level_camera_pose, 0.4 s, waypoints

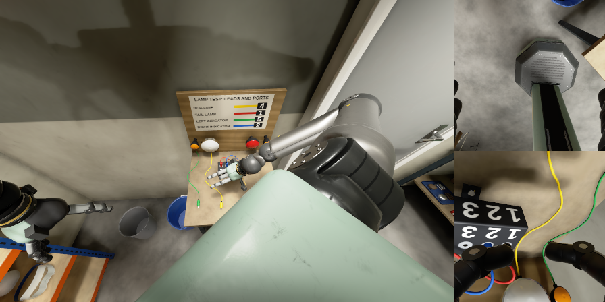R -1 698 389, -43 86 27, -81 -24 -54, 26, tips 0 -22 129, 23 102 129, 0 21 131, -23 99 132. L -404 451 89, 0 100 0, 73 0 69, 126, tips 0 76 145, 23 -74 147, 0 -74 147, -23 -74 147. Base. Head -43 52. Camera 1634, 0 79 62, 100 0 0
R500675347457586527419476446026t500500500i500500500m500500500r500500500 L399613272500600500573500569126t500500500i500500500m500500500r500500500 B500500500 E500500

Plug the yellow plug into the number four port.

R497682336478598499407479470025r500503497
